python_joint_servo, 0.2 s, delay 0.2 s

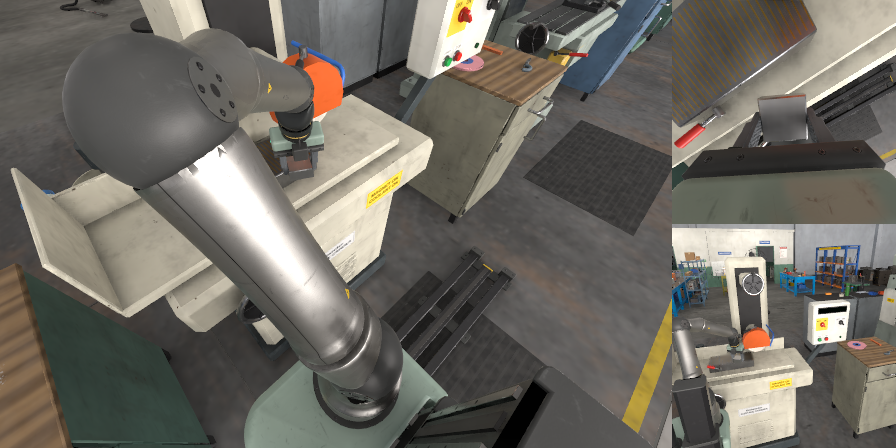R joints -35 25 -74 116 35 50 -29, 456 -203 134, 19 -9 -98, -46 -89 0, 60. Torso joints 482. Base. Camera -12 100 616, 45 -41 -79, -67 -74 0
arm.servo_j([-0.612, 0.440, -1.300, 2.019, 0.614, 0.868, -0.508])
arm.gripper.move(0.060)
torso.move(0.482)
base.move(0.000, 0.000, 0.000)

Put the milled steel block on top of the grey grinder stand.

arm.servo_j([-0.307, 0.478, -1.229, 1.992, 0.672, 0.871, -0.663])
arm.gripper.move(0.045)
